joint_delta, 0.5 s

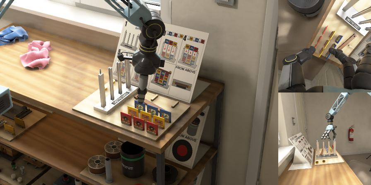R joints 57 35 10 103 0 48 -72, 488 -460 170, 0 15 -99, 92 39 6, 42, tips 0 -42 176, 30 124 157, 0 23 178, -30 124 157. Torso joints 514. Camera -780 -1179 1075, 73 42 -53, 48 -88 -3

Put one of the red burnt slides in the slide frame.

R527540468481565473591475t500517500i500500500m500493499r500500500
